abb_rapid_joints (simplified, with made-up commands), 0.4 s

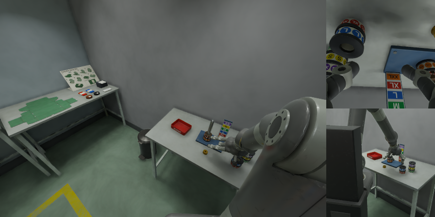R joints 32 6 -1 134 19 14 -119, 490 -249 904, 44 -19 -87, 45 89 3, 72, tips 0 -49 176, 30 125 157, 0 46 178, -30 125 157. Torso joints 657. Base. Camera 28 161 1543, 82 4 -57, 4 -100 0
MoveAbsJ [31.5,6.4,-1.0,133.8,18.7,13.7,-119.4], v10, fine, tool0;
g_MoveTo 71.7;
Set_thumb [0.0,-48.6,175.6];
Set_index [30.3,124.6,157.0];
Set_middle [0.0,46.4,178.0];
Set_ring [-30.3,124.9,156.8];
Set_torso [656.8];
Set_base [0.0,0.0,0.0];

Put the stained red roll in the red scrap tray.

MoveAbsJ [20.9,10.5,0.0,130.5,13.4,12.0,-110.0], v300, fine, tool0;
g_MoveTo 72.7;
Set_thumb [0.0,-49.1,175.6];
Set_index [30.3,124.0,157.6];
Set_middle [0.0,47.4,178.0];
Set_ring [-30.3,124.8,156.9];
